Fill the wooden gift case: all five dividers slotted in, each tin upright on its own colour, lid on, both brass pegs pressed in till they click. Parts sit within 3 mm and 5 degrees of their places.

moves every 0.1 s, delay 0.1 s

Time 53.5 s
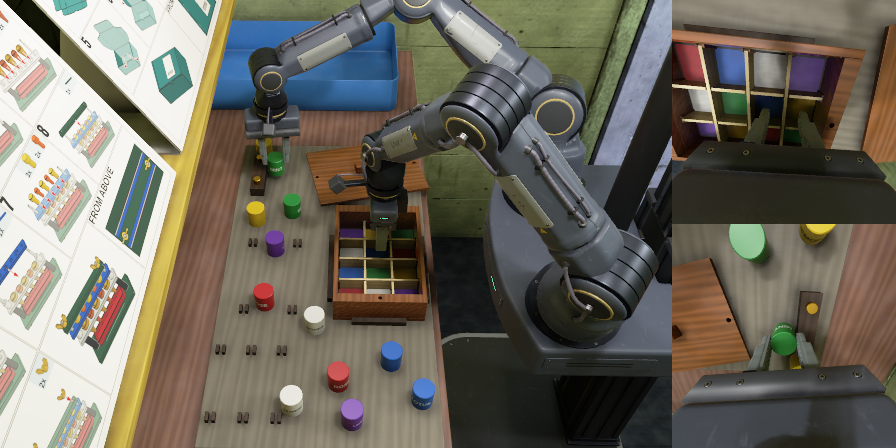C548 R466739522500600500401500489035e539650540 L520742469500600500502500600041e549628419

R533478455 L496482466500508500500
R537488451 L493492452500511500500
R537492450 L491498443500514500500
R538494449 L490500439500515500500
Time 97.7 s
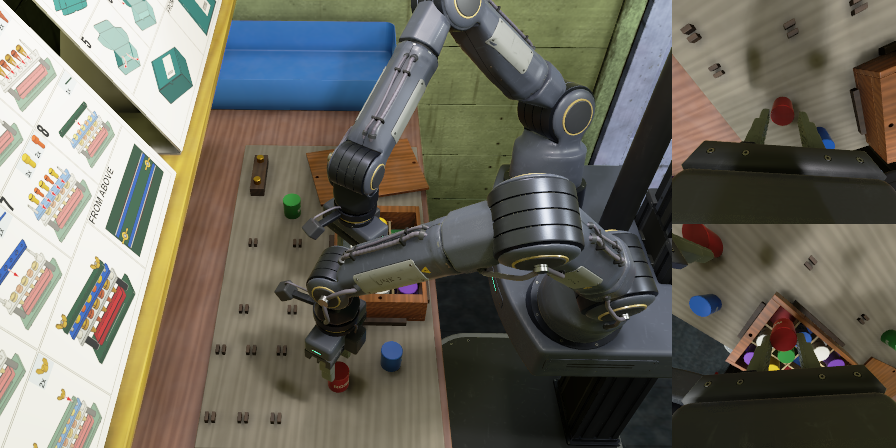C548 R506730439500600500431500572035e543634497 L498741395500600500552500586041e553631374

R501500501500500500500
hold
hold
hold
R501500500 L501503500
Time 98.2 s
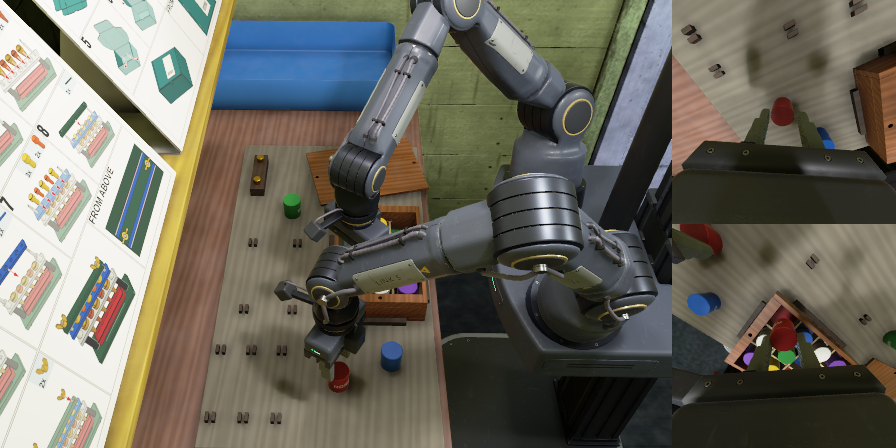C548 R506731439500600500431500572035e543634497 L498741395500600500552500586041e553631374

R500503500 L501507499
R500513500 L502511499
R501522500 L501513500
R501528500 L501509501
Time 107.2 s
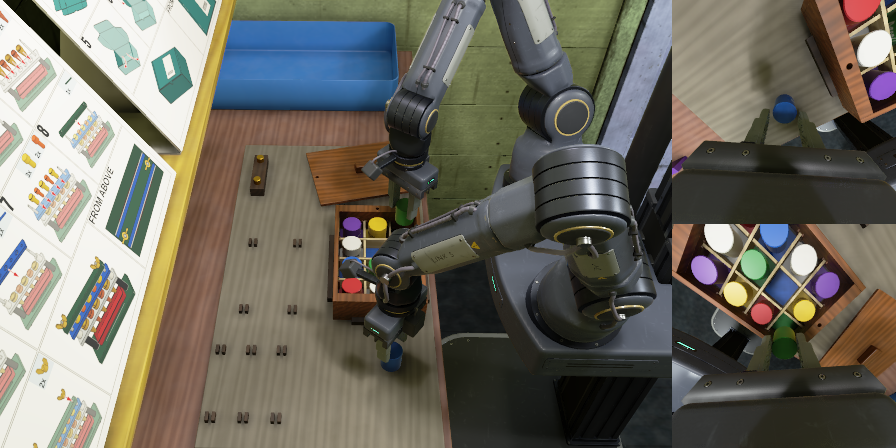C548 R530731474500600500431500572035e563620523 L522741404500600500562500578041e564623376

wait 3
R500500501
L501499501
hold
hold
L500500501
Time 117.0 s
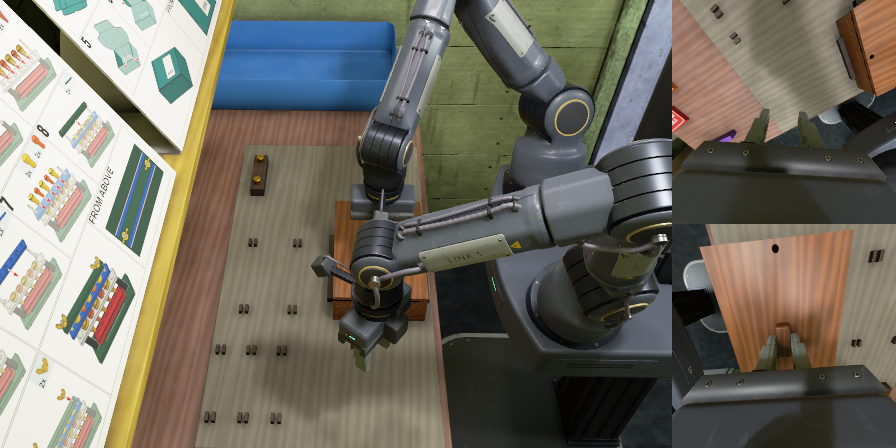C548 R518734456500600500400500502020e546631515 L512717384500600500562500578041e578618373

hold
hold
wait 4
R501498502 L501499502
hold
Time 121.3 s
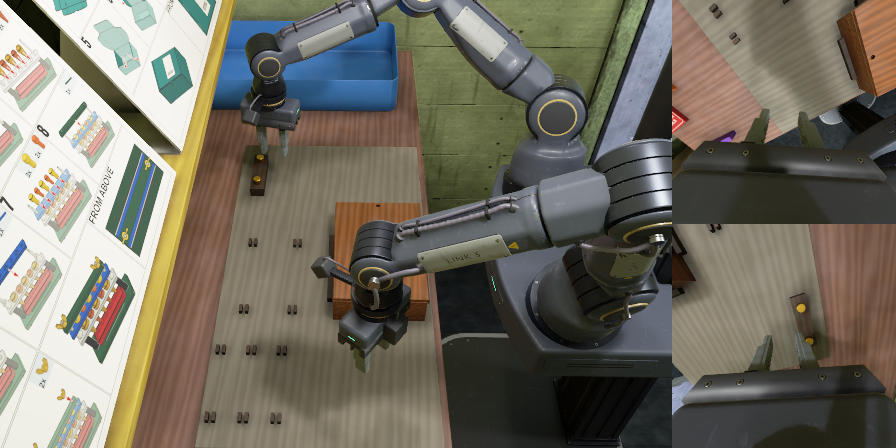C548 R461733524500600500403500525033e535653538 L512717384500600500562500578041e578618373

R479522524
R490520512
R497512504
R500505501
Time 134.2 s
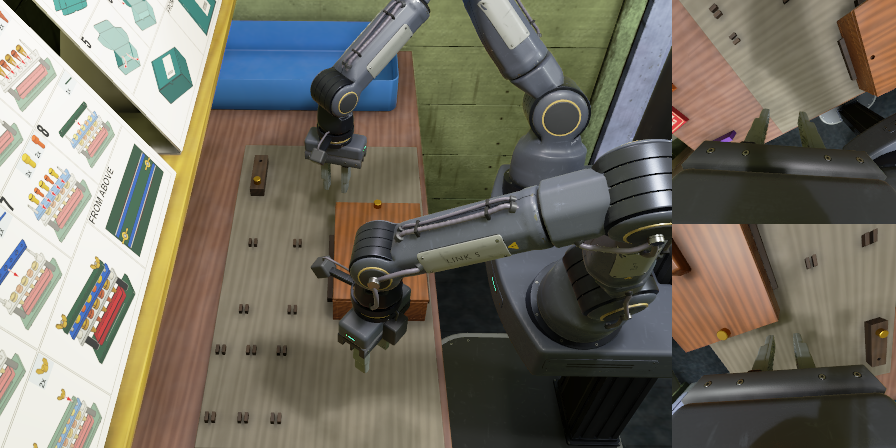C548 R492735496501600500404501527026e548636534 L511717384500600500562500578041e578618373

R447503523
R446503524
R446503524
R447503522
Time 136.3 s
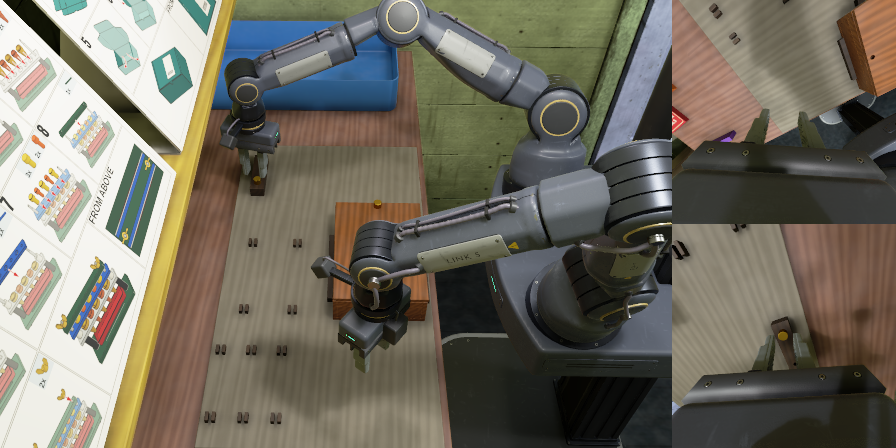C548 R455742513500600500404500527026e528661530 L512717384500600500562500578041e579618373

R502508500e498506504
R502514500500500500500
R502514500
R501510500
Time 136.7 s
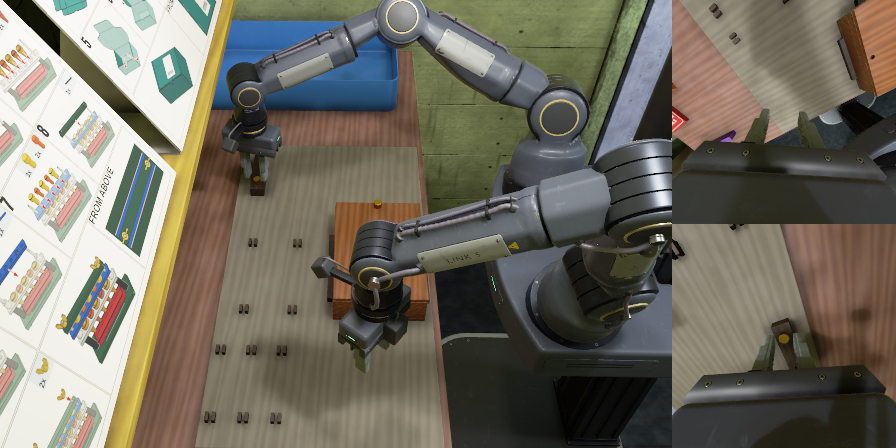C548 R455746512500600500404500528026e528663531 L512717384500600500562500578041e578618373

R501504500
hold
hold
hold
hold
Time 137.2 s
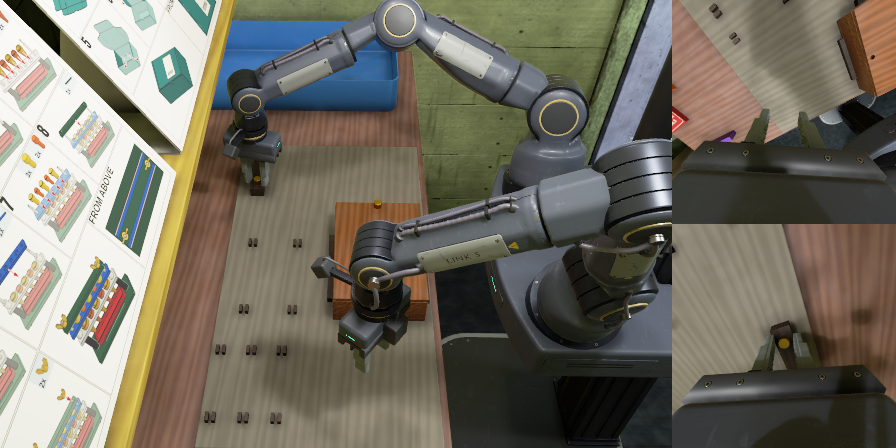C548 R455748512500600500404500528026e528664531 L512717384500600500562500578041e578618373

R501499500500500500474
hold
hold
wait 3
R501497500
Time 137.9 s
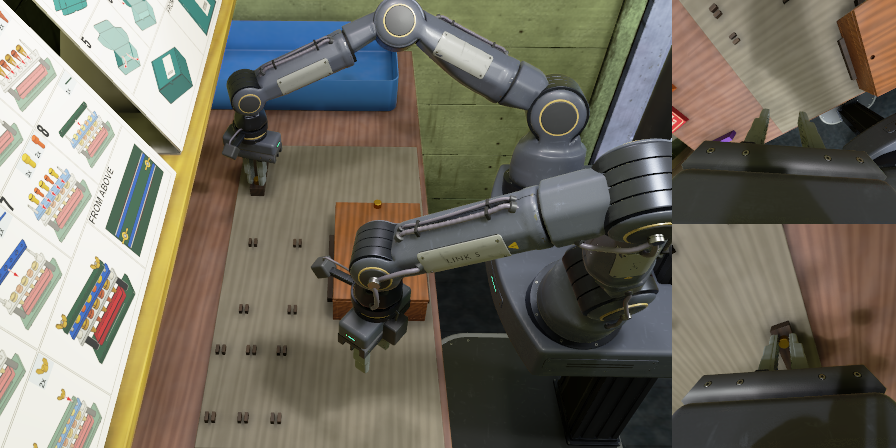C548 R455748512500600500404500528014e527664531 L512717384500600500562500578041e578618373

R501492500
R501481500
R502469499
R507465493
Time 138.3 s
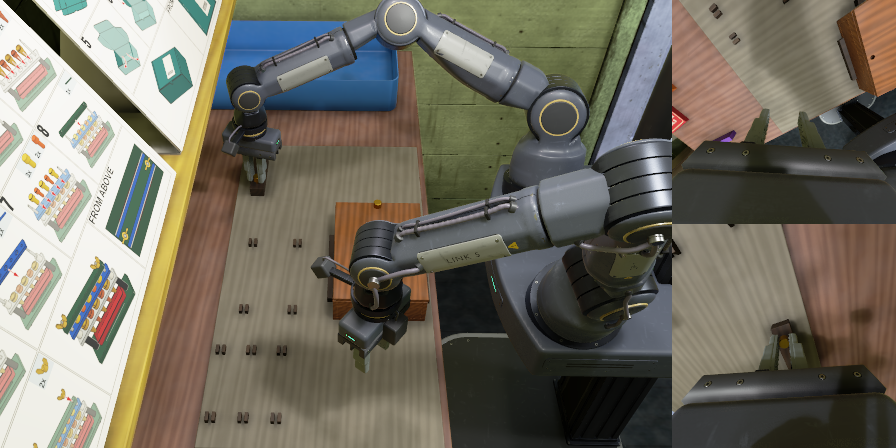C548 R455741512500600500404500528014e529660531 L511717384500600500562500578041e578618373

R515471483
R524482470
R532489459
R537494454
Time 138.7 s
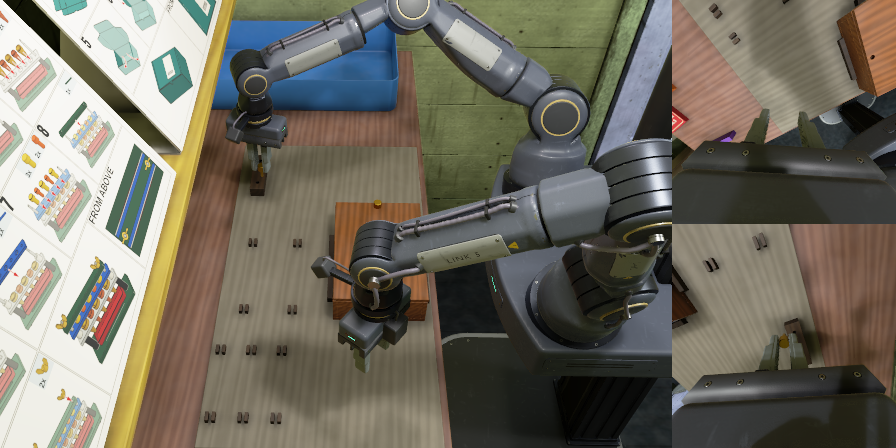C548 R464732501500600500404500528014e534650529 L512717384500600500562500578041e578618373

R538495452
R539495452
R538495453
R538496452
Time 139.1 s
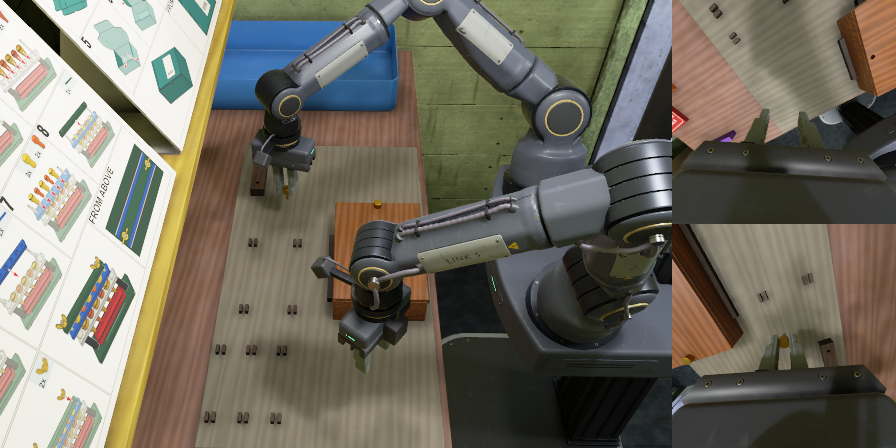C548 R477731483500600500404500528014e538641522 L512717384500600500562500578041e578618373

R537496453e505490483
R538496452
R537495453
R538495452
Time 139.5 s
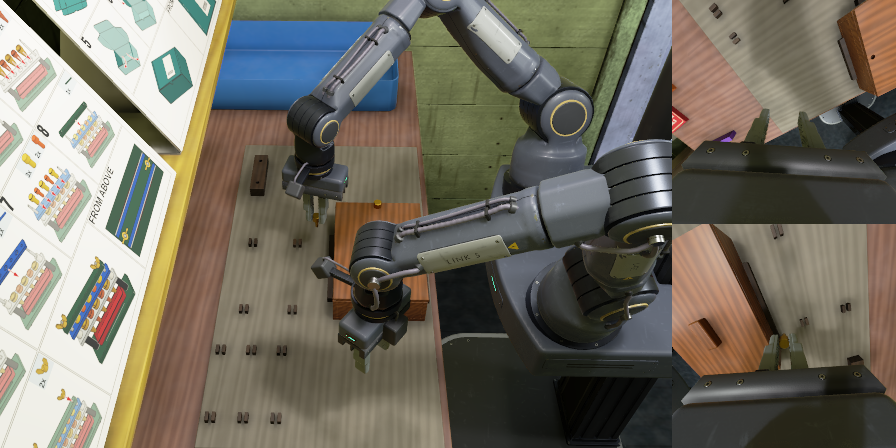C548 R492729463500600500404500528014e540637514 L512717384500600500562500578041e578618373

R538495453
R537495454
R537495453
R535497457
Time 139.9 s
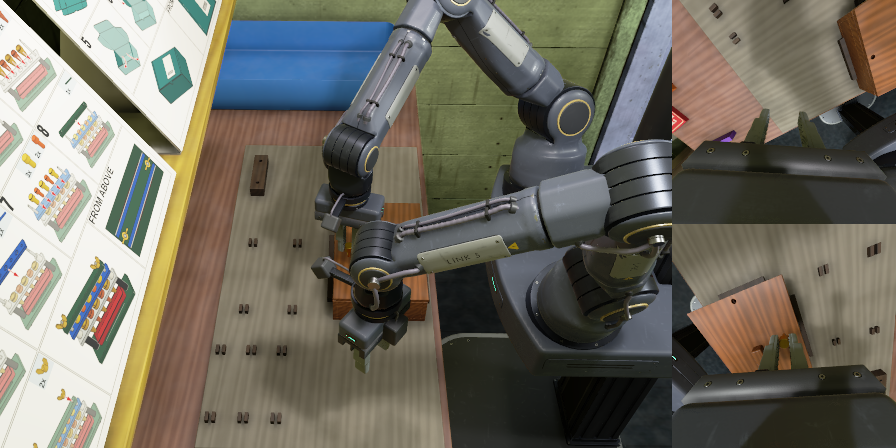C548 R507727442500600500404500528014e543634502 L512717384500600500562500578041e578618373

R529498466
R519500477
R510503488
R504504497
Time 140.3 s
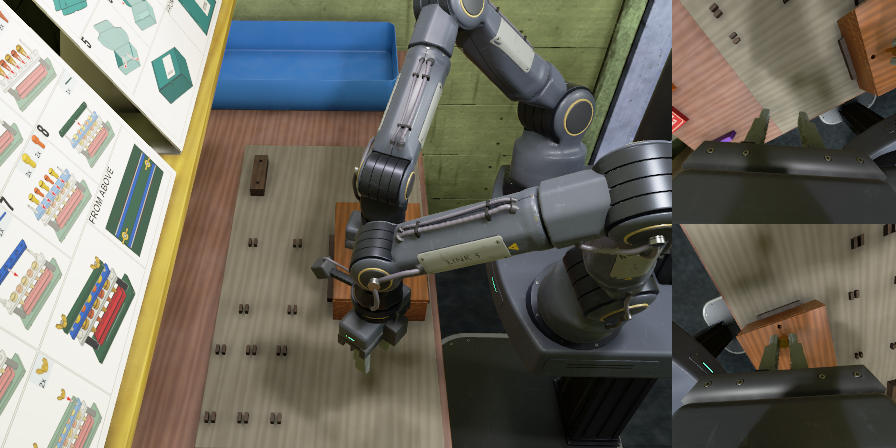C548 R517727429500600500404500528014e544634494 L512717384500600500562500578041e578619373

R501502501
hold
hold
hold
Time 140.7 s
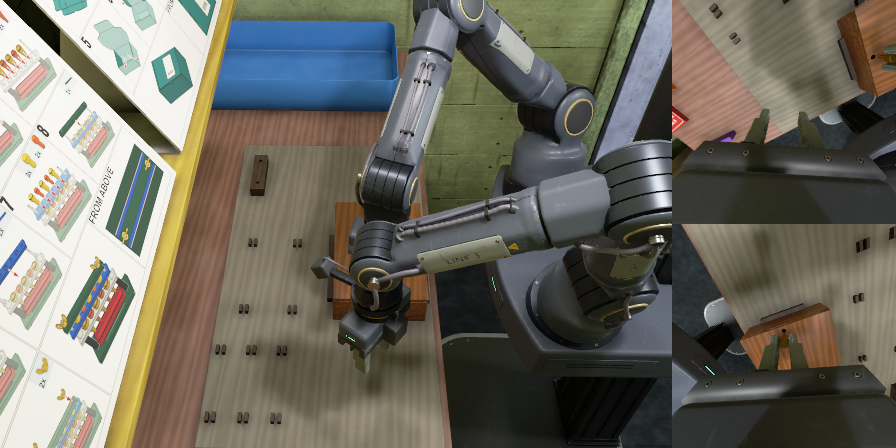C548 R518728429500600500404500528014e543634494 L512717384500600500562500578041e578619373

hold
hold
hold
R501500502
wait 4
R501500501
R501504501
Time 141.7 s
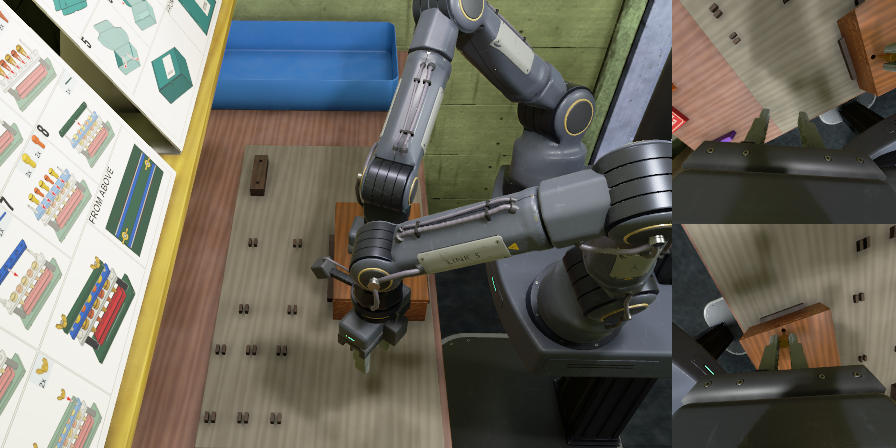C548 R518729429500600500404500528014e543634494 L512717384500600500562500578041e578619373

R501509501
R501512501
R501513501
R501511501
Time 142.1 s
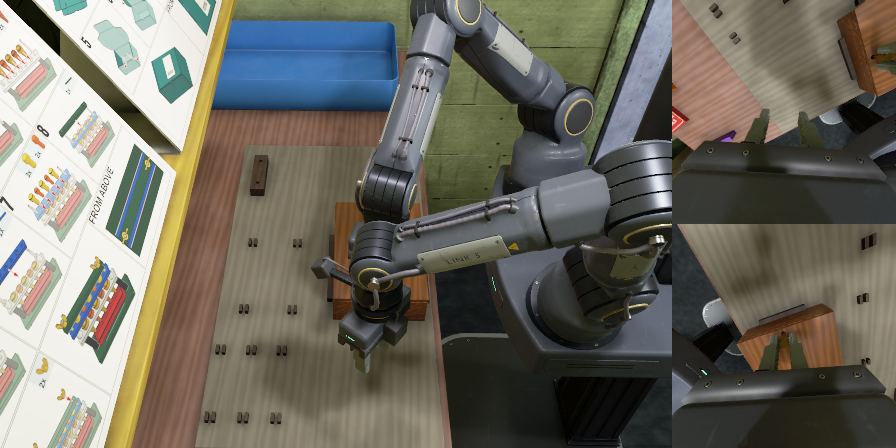C548 R518733429500600500404500528014e542636493 L512717384500600500562500578041e578619373

R501509501
R501509502
R502509502
hold
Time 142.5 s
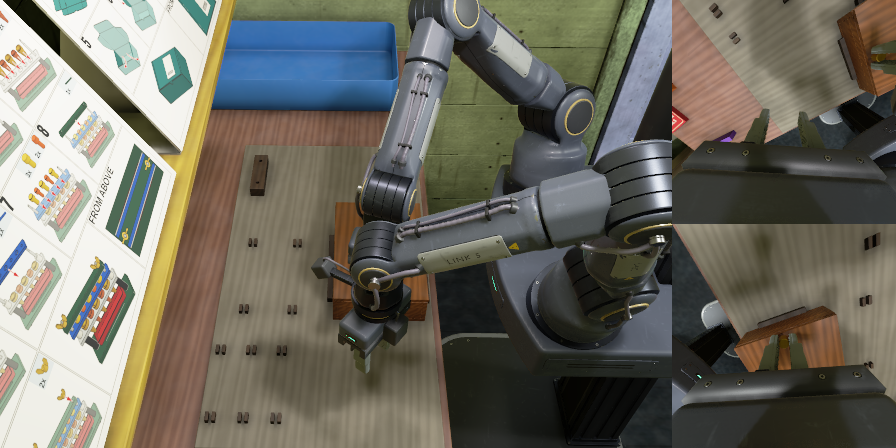C548 R517735428500600500404500528014e541637492 L512717384500600500562500578041e578618373

hold
R502505502
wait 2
R502502502500500500512e496503502
R502500502
hold
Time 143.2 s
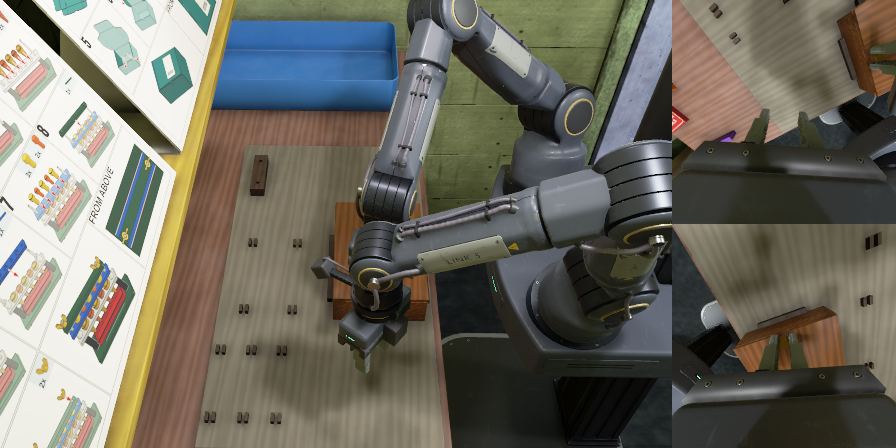C548 R517735429499600500404499528020e541637493 L511717384500600500562500578041e578618373

R501499502
R501495501
R501492501
R501490500
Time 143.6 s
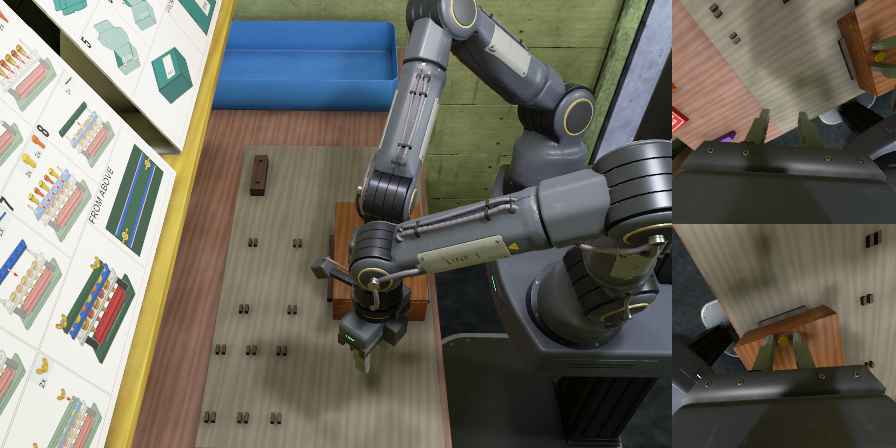C548 R518734429500600500404500528026e541636493 L512717384500600500562500578041e578618373

R501491500
R501494501
hold
hold
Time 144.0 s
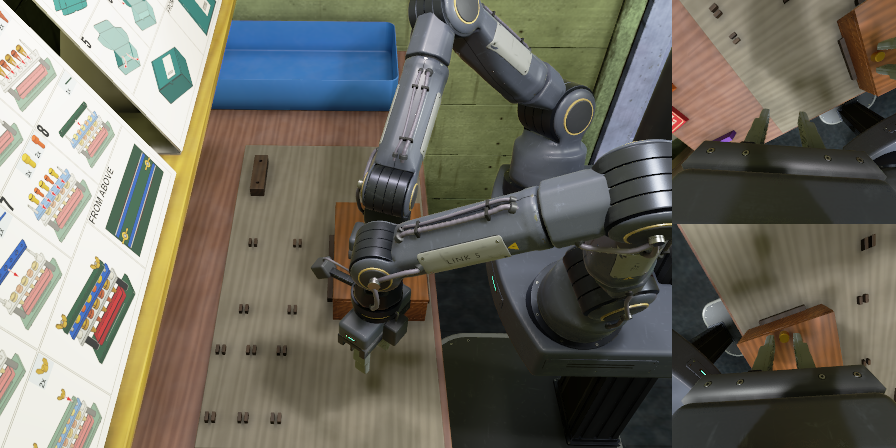C548 R518732429500600500404500528026e542636494 L512717384500600500562500578041e578618373

hold
R501499501500500500474
hold
hold
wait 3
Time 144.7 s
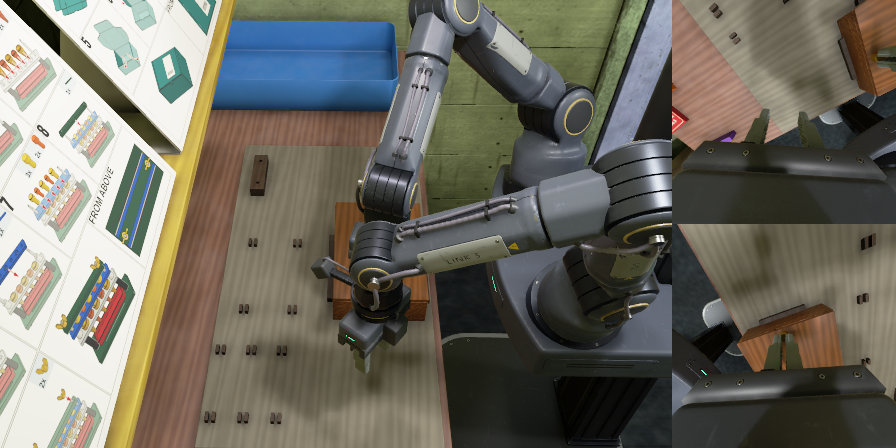C548 R518732429500600500404500528000e542636494 L512717384500600500562500578041e578618373

R501501501
R501503501
R501506501
R501508501
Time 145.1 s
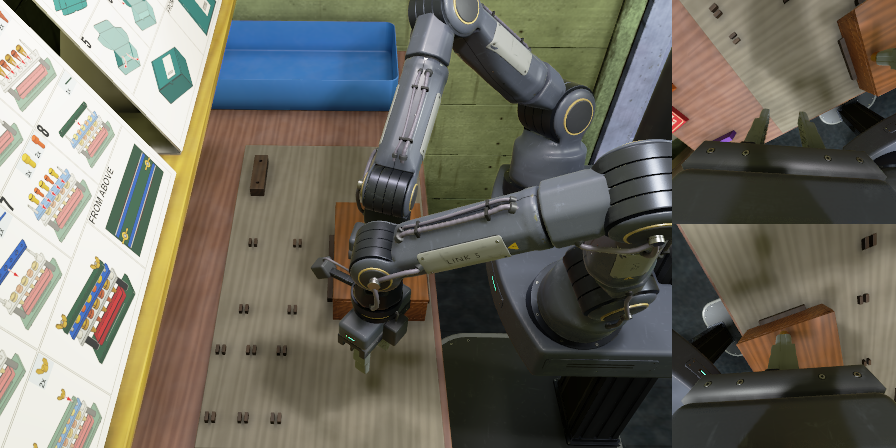C548 R518733429500600500404500528000e541636493 L512717384500600500562500578041e578618373

R501509501
R501513501
R501516501
R501518501
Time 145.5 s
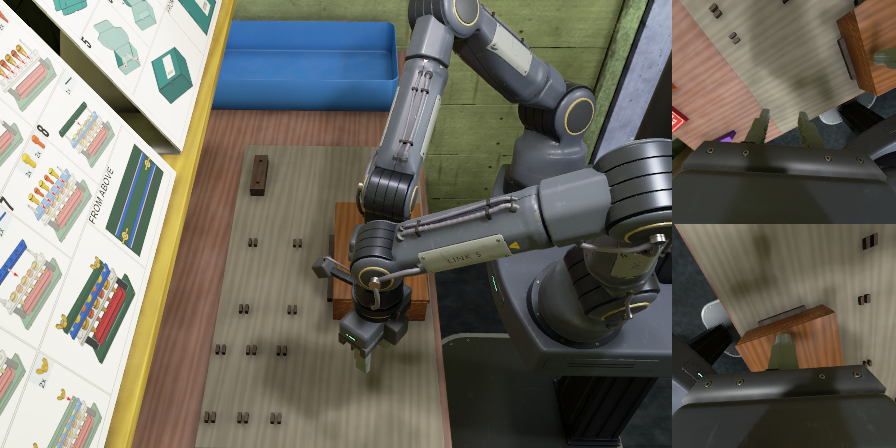C548 R518734429499600500404499528000e541636493 L512717384500600500562500578041e578618373

R501518501
hold
hold
hold
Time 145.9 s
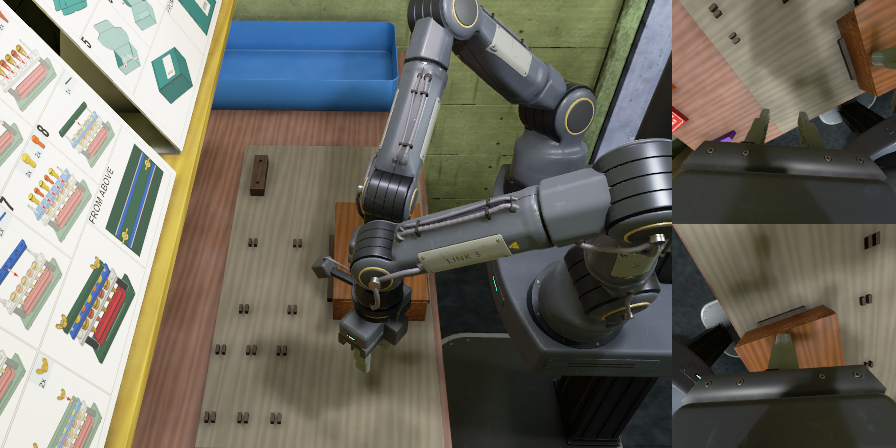C548 R518735429499600500404499528000e541637492 L512717384500600500562500578041e578618373

hold
hold
R501508501
R501503501
R501497501
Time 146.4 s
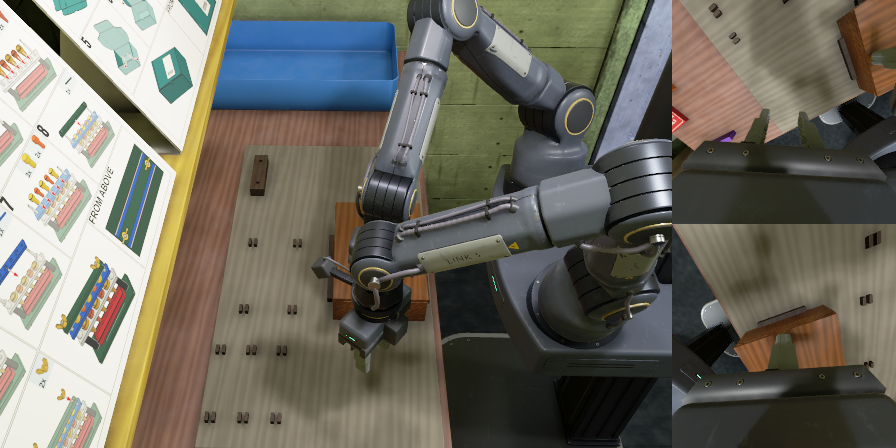C548 R518735429500600500404500528000e541637493 L512717384500600500562500578041e578619373

R501493501
R502492501
hold
hold
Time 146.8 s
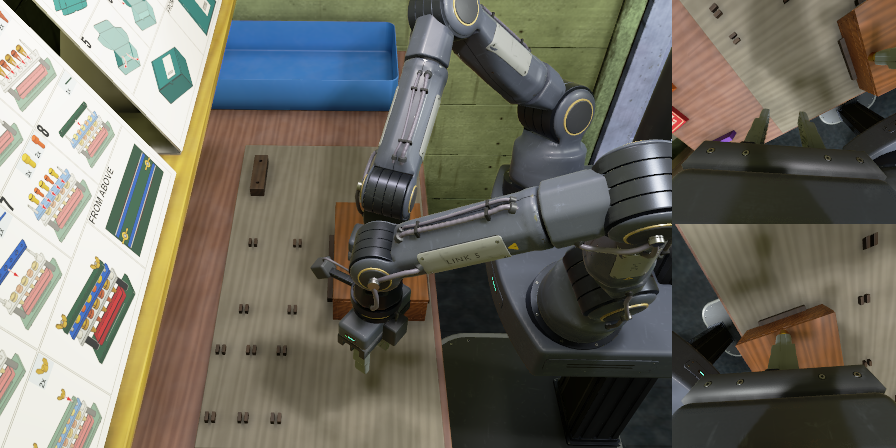C548 R518733429500600500404500528000e542636493 L512717384500600500562500578041e578618373

hold
R500495501500500500540
R501489501
R502479503
R503470506
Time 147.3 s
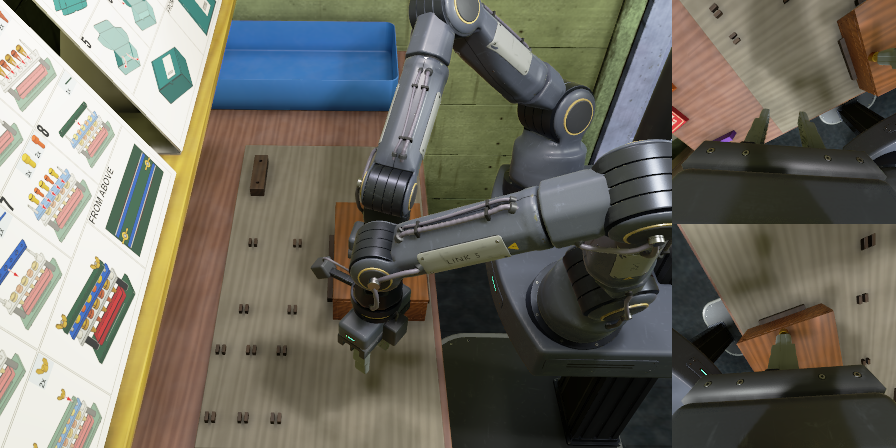C548 R518730429500600500404500528009e543634495 L511717384500600500562500578041e578618373

R505467514
R507467521
R508471525
R508475525
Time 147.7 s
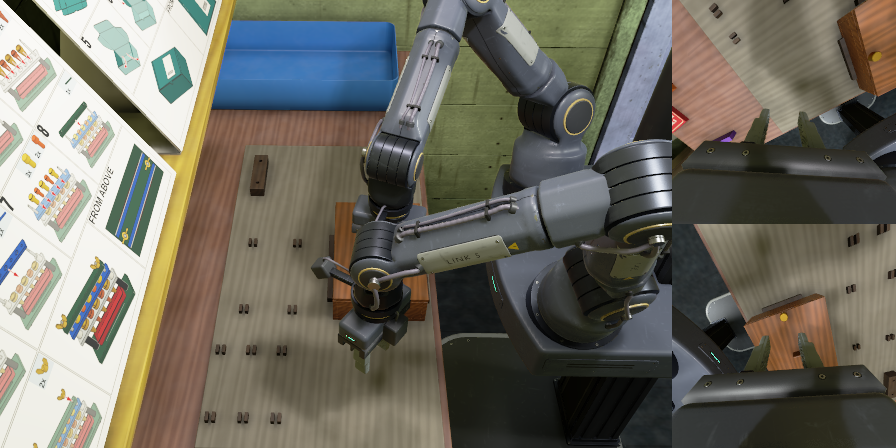C548 R520716435500600500404500528040e550627503 L512717384500600500562500578041e578618373

R506484517
R504490510
R502496504
hold
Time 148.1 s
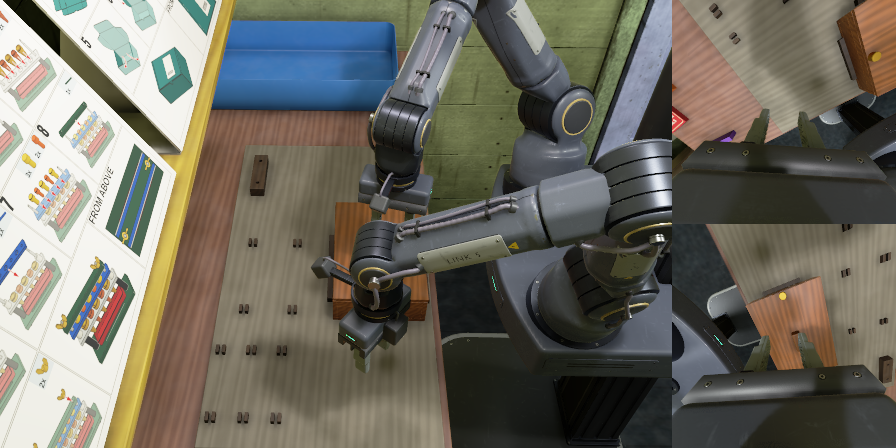C548 R522710441500600500404500528040e553624508 L512717384500600500562500578041e578618373

hold
hold
hold
hold
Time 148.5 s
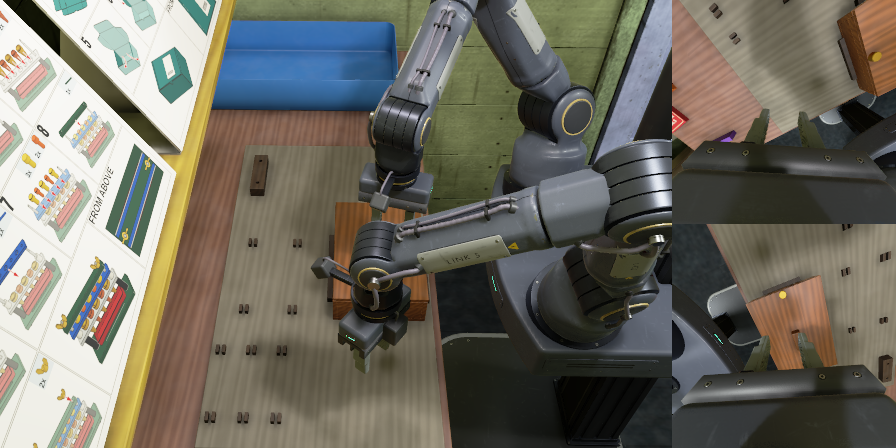C548 R522710441500600500404500528040e553624508 L512717384500600500562500578041e578618373

hold
hold
hold
hold
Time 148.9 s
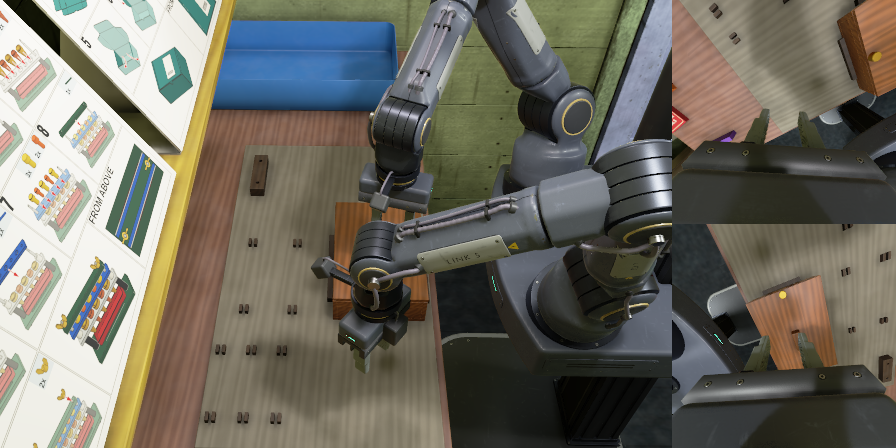C548 R522710441500600500404500528040e553624508 L512717384500600500562500578041e578618373

done
